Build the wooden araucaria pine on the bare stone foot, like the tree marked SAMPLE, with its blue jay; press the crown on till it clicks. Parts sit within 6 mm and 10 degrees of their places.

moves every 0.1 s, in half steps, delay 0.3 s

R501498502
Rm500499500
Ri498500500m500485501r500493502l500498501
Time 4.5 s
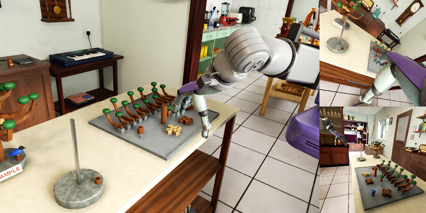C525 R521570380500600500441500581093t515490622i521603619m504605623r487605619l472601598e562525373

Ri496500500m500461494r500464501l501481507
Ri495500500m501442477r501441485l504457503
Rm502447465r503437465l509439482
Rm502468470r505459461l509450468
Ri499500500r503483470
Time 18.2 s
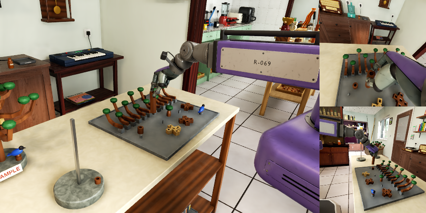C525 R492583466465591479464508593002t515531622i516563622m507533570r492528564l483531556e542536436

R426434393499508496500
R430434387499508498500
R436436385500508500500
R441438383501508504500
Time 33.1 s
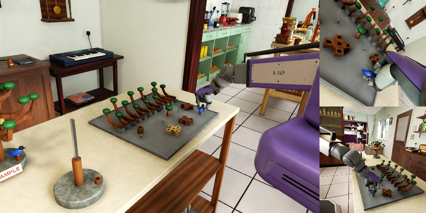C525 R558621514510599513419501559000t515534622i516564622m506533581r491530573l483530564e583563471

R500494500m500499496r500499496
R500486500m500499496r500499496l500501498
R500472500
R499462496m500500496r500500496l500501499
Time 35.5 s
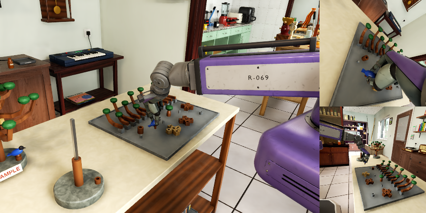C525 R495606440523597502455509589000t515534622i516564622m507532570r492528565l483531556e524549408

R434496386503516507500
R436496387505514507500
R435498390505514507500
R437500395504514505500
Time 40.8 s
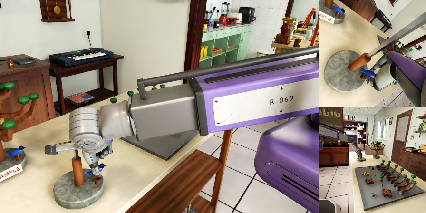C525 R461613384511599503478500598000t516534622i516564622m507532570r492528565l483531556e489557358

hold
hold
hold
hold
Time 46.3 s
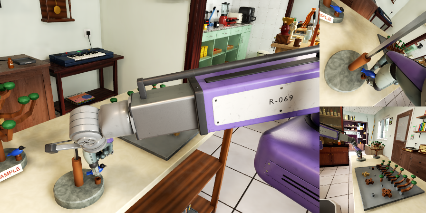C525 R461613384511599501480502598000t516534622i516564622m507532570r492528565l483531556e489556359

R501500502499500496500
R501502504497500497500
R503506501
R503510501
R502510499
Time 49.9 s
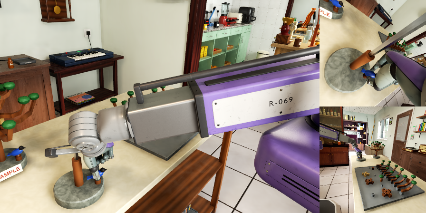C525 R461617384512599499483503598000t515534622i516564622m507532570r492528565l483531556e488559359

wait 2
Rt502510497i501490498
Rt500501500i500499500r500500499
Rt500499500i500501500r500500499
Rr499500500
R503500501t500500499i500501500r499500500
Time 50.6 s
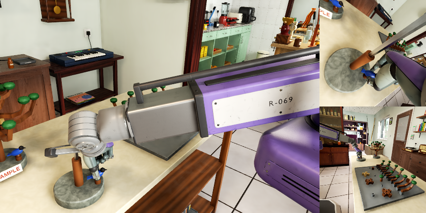C525 R461617384512599499483503598000t515533622i516564623m507532570r492528565l483531556e488559359

Rt500499500i500501500r500500499
Rt500496500i500504500r500500499
Ri500504500
Rt500496500m500500503r500500502l500500502
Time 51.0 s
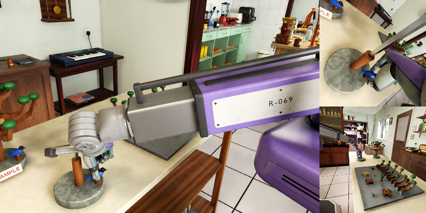C525 R461617385512599499483503598003t515531622i516566623m507532570r492528565l483531556e488559359

Rt500496500i499502500r500501506l499500505
R503496501m500502511l499501510
R503492501m500501507l500500507
R500486500m500501508r499502507l500501506
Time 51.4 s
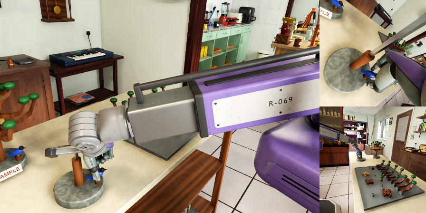C525 R461617385512599499483503598009t515527622i516570623m507532572r492528567l483531558e488559359

R500478500m499503508r499502506l500502504
R507466508498498501500l500502504
R524450523494494502500r500501503l500501502
R538442545493488503500t500496500i500504500r500500501l500500503
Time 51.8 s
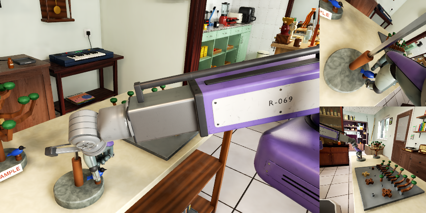C525 R461615384512599499483503598012t515525622i515570623m507533580r492530574l482531565e488557359

R549448569491484504500t500492500i500508500l500500503
R554460593491480504500t500489500i500511500
R556474609489480504500t500488500i500512500
R558480621489478504500t500488500i500511500
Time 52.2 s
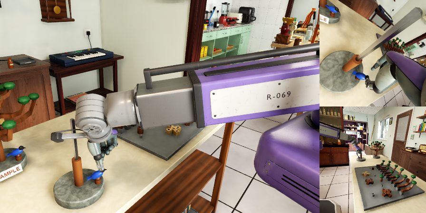C525 R465606390511599496477506597016t515523622i515572623m506536586r491531578l482532569e497548368

R561488629489476506500t500488500i500511499
R565492634492474507500i500508499
R567496639493474509500
R571498642493474509500
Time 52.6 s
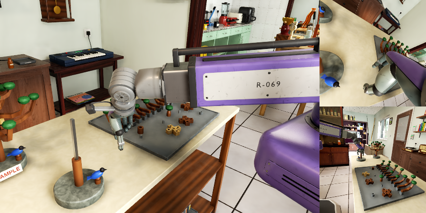C525 R476601411510599489464513592037t515509622i515586623m506536586r491531578l482532570e511543390

R573502643493474511500
R576504645494474513500
R579504643494474513500
R582504644495472515500
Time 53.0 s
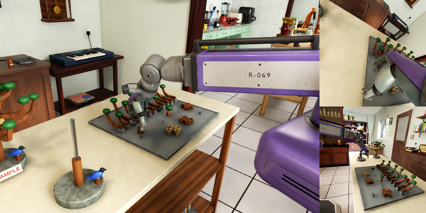C525 R488601437506599485447516583046t515503622i515592622m506536586r491531578l482532570e527543415

R583504642495472515500
R582508640496472517500
R584510639495472515500
R583512635495474515500
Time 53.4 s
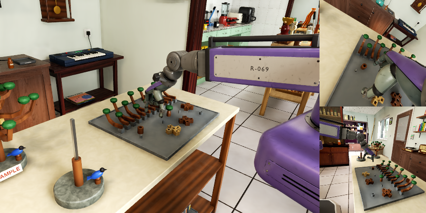C525 R504602468500598480430514570046t515503622i515592622m506536586r491531578l482532570e543545442

R582516634495474515500
R580522628495474515500
R578528622496474512500
R575532613496474512500
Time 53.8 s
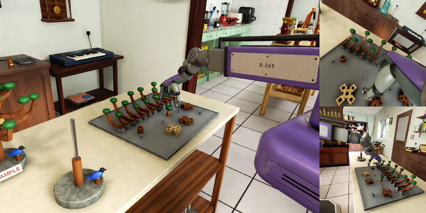C525 R518604491494597476419510558046t515503622i515592622m506536586r491531578l482532570e558550472

R569536604495476510500
R562538592495478508500
R555538578494482507500
R544534560496486506500
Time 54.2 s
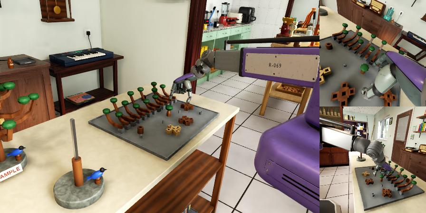C525 R532610514490595471409504542046t515503622i515592622m506536586r491531578l482532570e572558500

R531528542498490505500
R520520525
R509510512500498500500
hold
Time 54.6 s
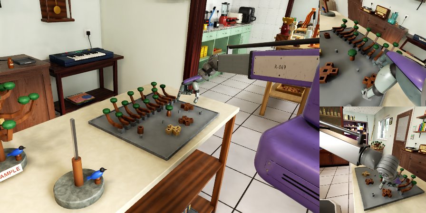C525 R541617529489593466405500531046t515503622i515592622m506536586r491531578l482532570e579566517

hold
hold
hold
hold
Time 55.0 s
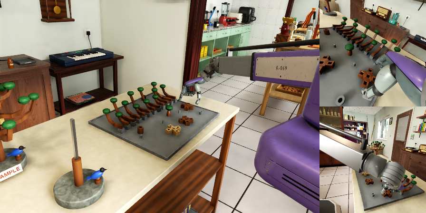C525 R543619531489593466405500530046t515503622i515592622m506536586r491531578l482532570e580567519

R500496496
hold
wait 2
R500506500
R498514501500498500500
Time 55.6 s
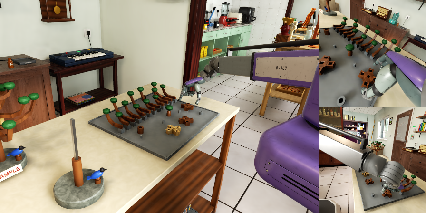C525 R543619531489593466405500530046t515503622i515592622m506536586r491531578l482532570e580567519

R498524501
R500526500
R500522500
R500514500
hold
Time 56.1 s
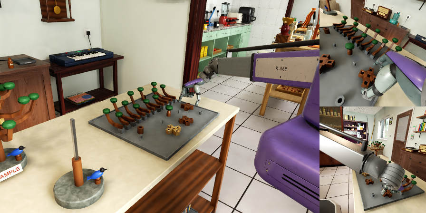C525 R543622531490593465404500529046t515503622i515592622m506536586r491531578l482532570e580571520

R501502497
hold
Rt500504500i500497501
Rt500505500i500495501
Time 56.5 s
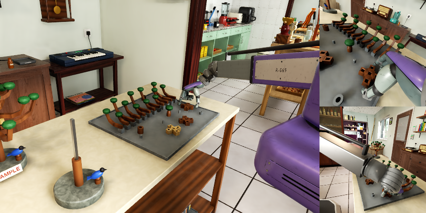C525 R543625531490593466404500529046t515503622i515592622m506536586r491531578l482532570e580573520

hold
Ri500495501
Rt500502500i499495501
hold
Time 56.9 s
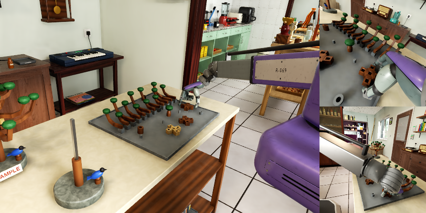C525 R543625531490593466404500529040t515507622i515588622m506536586r491531578l482532570e580573520

Rt500498500i500498500
Rt501505500i501493501m500500499r500500498l500500499
R502500499t501513499i501486500m500498496r500499496l501499496
Rt501519498i501482500
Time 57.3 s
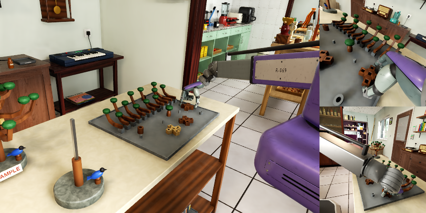C525 R543625531490593466404500529039t515507622i515585623m506536586r491531578l482532570e580573520

Rm500498496r500499496l502499496
Rt500520497i501481499m500498496r500499496l502500496
Rm501499496r500499496
Rm501499496r500499496l501499496
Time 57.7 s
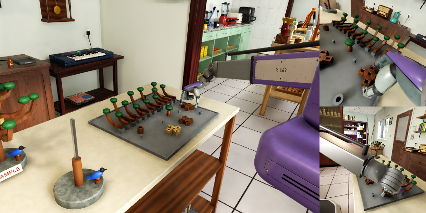C525 R543626531490593466404500529035t515508622i515583623m506534582r491530575l483531566e580573520

Rt500519498m500499496r500499496l500499496
R500498500m500499496r500499496
R500494500m500499496r500499496l500500497
R499488496i502481499m500499496r500499496
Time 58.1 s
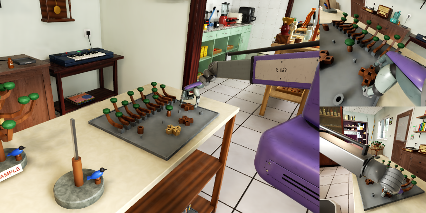C525 R543626531490593466404500529034t515508622i515583623m507533577r492529570l484530560e580573520

R493468481
R485448465500502500500m500500497r500500496l500501499
R474434448
R465432434498504501500
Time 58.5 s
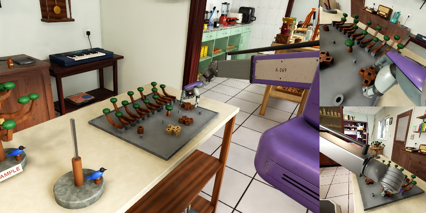C525 R542623530490593465404500529034t514508622i515582623m507532573r492528567l483530558e579571519

R456436423497504499500m500501498r500501498
R449438415497506499500
R442442409
R438444404498504501500
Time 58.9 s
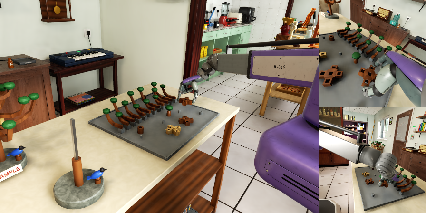C525 R536611519489593465405501531034t514508622i515582623m507532571r492528565l483531556e574560507

R435448401498506501500
R432448398497506499500
R430448394497506499500
R428450394498506501500
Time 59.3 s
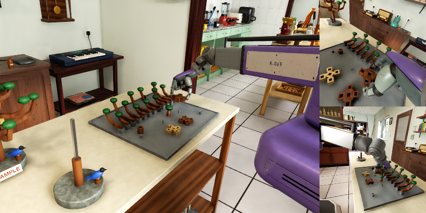C525 R524601500489593465406502535034t514508622i515582623m507533570r492529565l483531556e565550488

R428452393498506501500
R428454393498506501500
R428454393497506499500
R428454393497506499500
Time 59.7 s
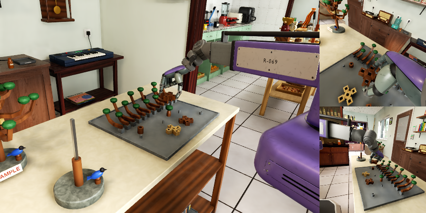C525 R510591480488593465408503538034t514508622i515582623m507533570r492529565l483531556e554542468

R427454391498506501500
R428456393498506501500
R428456393498506501500t502519497r500500498
R428456393498506501500
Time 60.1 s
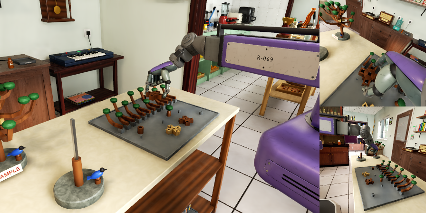C525 R494581456488593465410504543034t514508622i515582623m507533570r492529565l483531556e544534448

R429456392498506501500
R429458392498506501500
R430458394498506501500
R432460393499506503500
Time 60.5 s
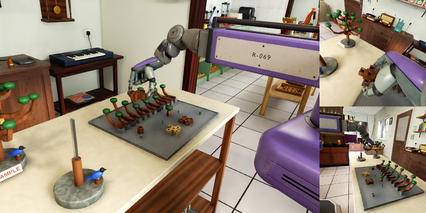C525 R482574438487593465411505546034t515509622i515583623m507533570r492529564l483531556e533528430

R437462395499506503500
R440464397501508504500
R440468398501508504500
R444474403501506504500
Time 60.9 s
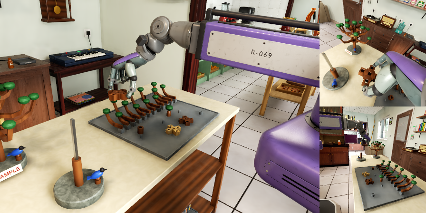C525 R467566415485593466414505550034t515509622i515583623m507533570r492529564l483531556e523522412

R448480408501506504500
R452488413501506504500
R459500424501506504500
R465510434501504502500
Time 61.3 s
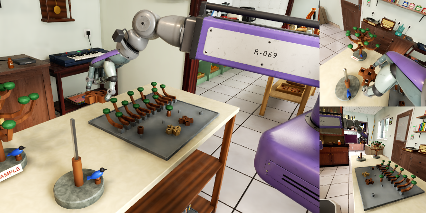C525 R456562396482593468416503555034t515509622i515583623m507533570r492529564l483531556e515518395

R474520452503504501500
R484524468
R494518483
hold
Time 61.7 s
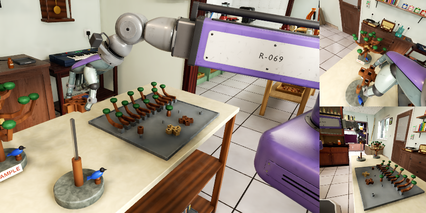C525 R449564386480593470418501557034t515509622i515583623m507533570r492529564l483531556e509520383

hold
hold
hold
hold
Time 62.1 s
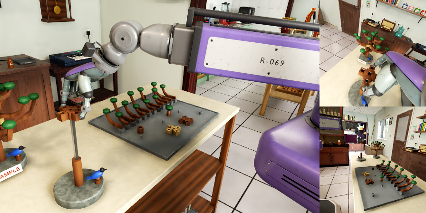C525 R448566383480593470418501557034t515509622i515583623m507533570r492529564l483531556e508522381

R503498503
hold
R503498503
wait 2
R501500502
R501504502498502501500
R501508504
